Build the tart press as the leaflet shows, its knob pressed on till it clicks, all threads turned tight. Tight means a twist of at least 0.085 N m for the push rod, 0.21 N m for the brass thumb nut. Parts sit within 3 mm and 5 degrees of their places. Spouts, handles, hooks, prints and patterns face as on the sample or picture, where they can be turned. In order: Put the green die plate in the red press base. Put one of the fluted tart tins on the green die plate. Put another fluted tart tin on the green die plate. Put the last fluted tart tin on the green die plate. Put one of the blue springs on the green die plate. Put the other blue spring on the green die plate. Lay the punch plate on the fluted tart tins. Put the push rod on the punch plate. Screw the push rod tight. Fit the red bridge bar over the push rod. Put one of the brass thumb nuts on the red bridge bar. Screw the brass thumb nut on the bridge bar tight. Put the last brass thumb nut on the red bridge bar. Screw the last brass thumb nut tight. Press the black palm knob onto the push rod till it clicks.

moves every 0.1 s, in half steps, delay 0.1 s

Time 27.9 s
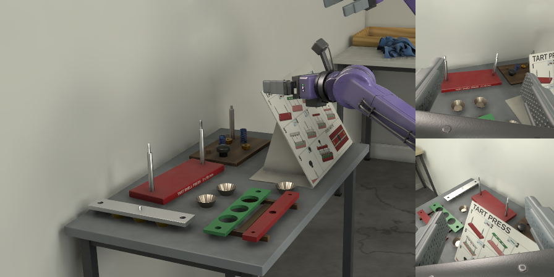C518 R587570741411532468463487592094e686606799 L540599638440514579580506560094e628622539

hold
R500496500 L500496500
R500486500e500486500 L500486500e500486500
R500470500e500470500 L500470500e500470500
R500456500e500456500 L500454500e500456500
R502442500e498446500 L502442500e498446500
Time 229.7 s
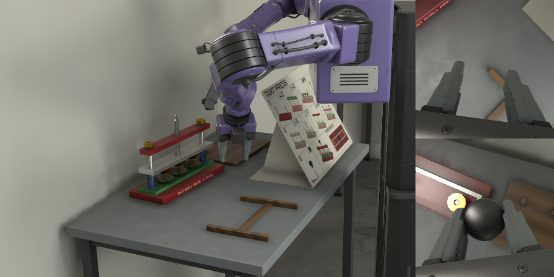C518 R495637743456590500499500600044e566569810 L512656675494591542599500514050e513570576

R432444398498478500500
R429452394498478500500
R432462396498480500500
R439478405500482500500
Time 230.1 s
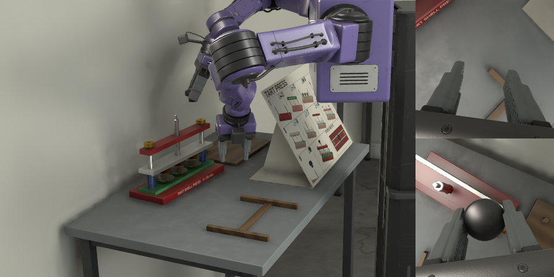C518 R483627726457590494486500599044e547563802 L512656675494591542599500514050e513570576

R447494420500484502500
R465514446498488502500
R478524469498492502500
R490522489
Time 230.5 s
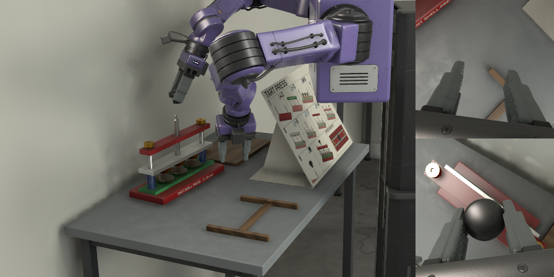C518 R474625711458590490477499597044e533561791 L512656675494591542599500514050e513570576

R498514498500498500500
hold
hold
R500500500
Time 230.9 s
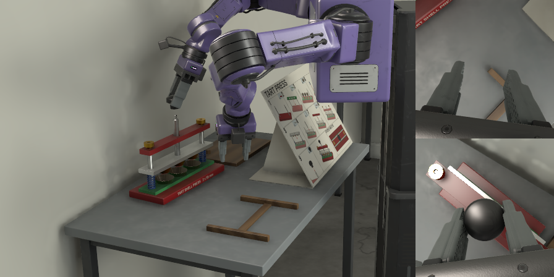C518 R473628710457590489475500597044e532562790 L512656675494591542599500514050e513570576

hold
R500508500
R500518500
R500524500
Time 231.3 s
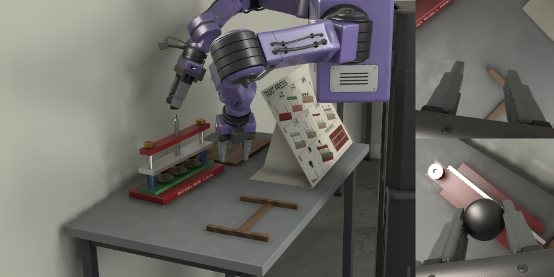C518 R472628710458590489475500597044e532562790 L512656675494591542599500514050e513570576

R500522500
R500520500
R502518500
hold
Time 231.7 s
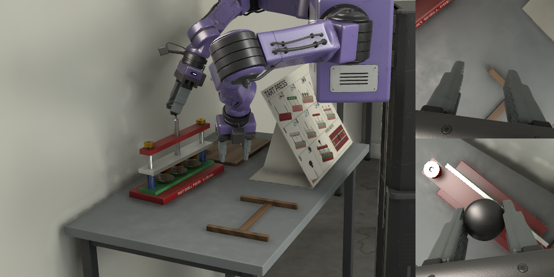C518 R472632710458590489475500597044e531564790 L512656675494591542599500514050e513570576

hold
hold
R500500500
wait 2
R500504500
R500508500
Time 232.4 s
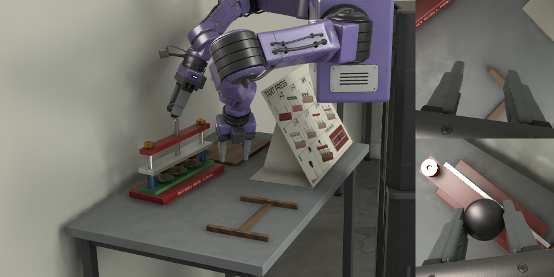C518 R473634710458590489475500597044e531564789 L512656675494591542599500514050e513570576

R500512500
R500514500
R500514500
R500514500
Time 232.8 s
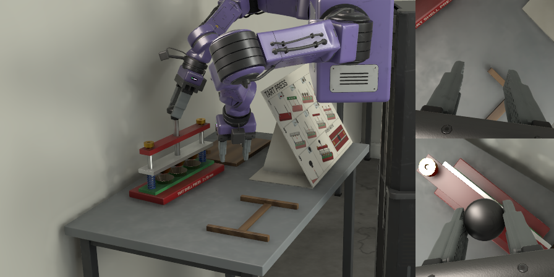C518 R472635710457590489475500597044e531565789 L512656675494591542599500514050e513570576

R500518500
R500522500
R500528500
R500530502
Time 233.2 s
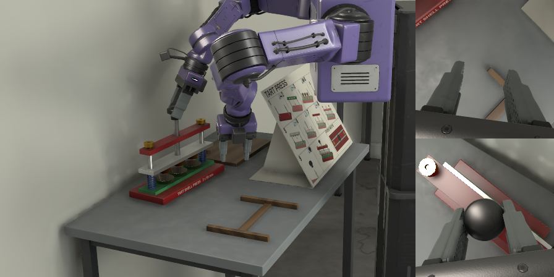C518 R473635710456589489475499597044e531565789 L513655675494591542599500514050e513570576

R500530500
hold
R500522500
R498514500
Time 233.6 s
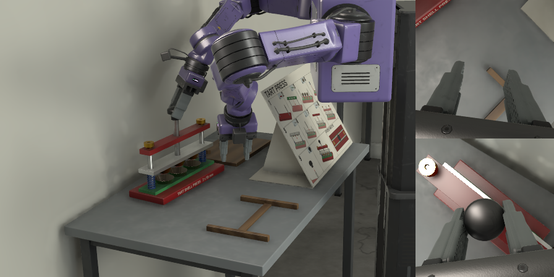C518 R473636710455589489475499597044e531566789 L513655675494591542599500514050e513570576

R498508500
R500502500
R500498500
R500494500
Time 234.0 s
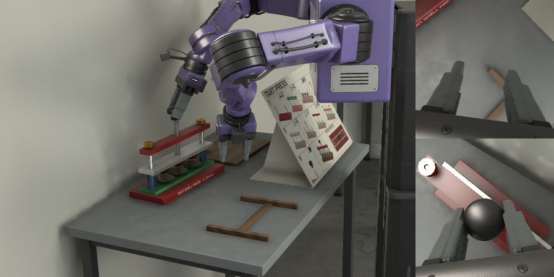C518 R473636710456589489475499597044e531565789 L512656675494591542599500514050e513570576

hold
hold
hold
hold
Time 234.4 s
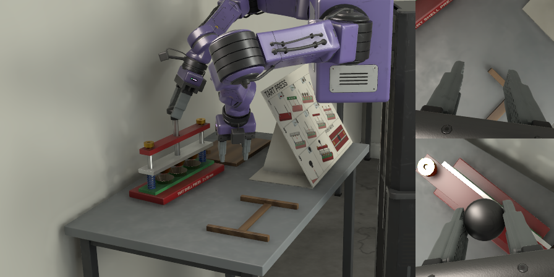C518 R472636710458590489475500597044e531565789 L512656675494591542599500514050e513570576

R502498498500498500516
hold
R502500500500500500500
hold
hold
